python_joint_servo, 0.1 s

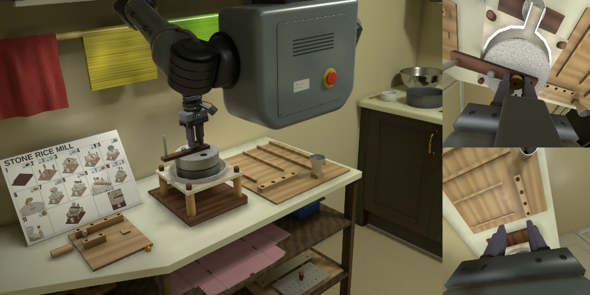R joints 111 52 -125 125 -68 0 78, 384 -266 273, 0 0 -100, -99 15 0, 44. L joints 114 -1 -135 100 -42 17 -164, 444 15 244, 0 0 -100, 14 -99 0, 29. Torso joints 720. Base. Camera -748 723 776, 77 -52 -37, -58 -81 -6
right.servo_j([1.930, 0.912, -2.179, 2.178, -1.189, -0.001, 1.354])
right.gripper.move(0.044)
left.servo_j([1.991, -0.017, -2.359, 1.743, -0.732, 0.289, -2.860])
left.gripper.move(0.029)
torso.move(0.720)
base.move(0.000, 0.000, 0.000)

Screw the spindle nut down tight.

left.servo_j([1.994, -0.019, -2.365, 1.743, -0.725, 0.292, -2.898])
left.gripper.move(0.039)
